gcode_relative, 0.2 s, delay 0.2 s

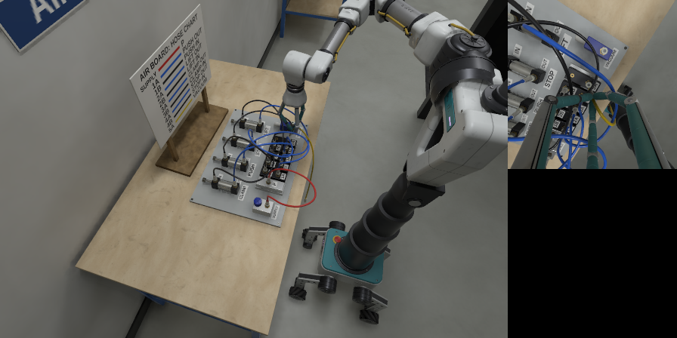R 425 -200 981, -6 0 -100, -100 3 6, 3, tips 0 -6 199, 6 4 200, -9 6 200. Base. Camera 333 582 1841, 17 -53 -83, -95 -30 -1

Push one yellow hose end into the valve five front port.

G91 G1 X1.2 Y-2.2 Z-6.2 A0.0 B0.0 C0.0 S0.0
